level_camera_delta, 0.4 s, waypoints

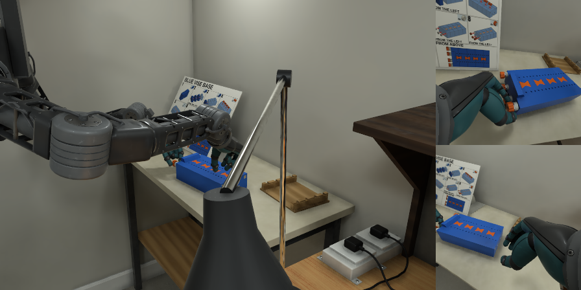R 9 450 1050, -24 93 29, 77 0 64, 20, tips 15 29 124, 24 64 125, 6 64 125, -10 40 66. L -153 542 1301, 29 75 -60, -73 -24 -65, 14, tips 15 -26 124, 15 -67 125, 7 -43 74, -10 -40 66. Base. Camera 595, 0 34 94, 100 0 0

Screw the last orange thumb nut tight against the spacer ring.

R500500500500500500501t500500500i500500500m500501500r500500499 L500499499500500500496t500496500i500503500m500500501r500500500 B500500500
